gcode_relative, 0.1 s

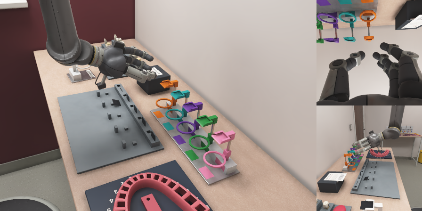R 608 281 1062, 77 49 -41, -50 86 9, 21, tips 0 -24 175, 30 38 178, 0 20 178, -30 38 178. Base. Camera 722 -516 1463, -8 83 -56, 99 12 4

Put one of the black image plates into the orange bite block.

G91 G1 X1.7 Y2.8 Z-2.1 A0.1 B1.6 C-1.3 S21.2
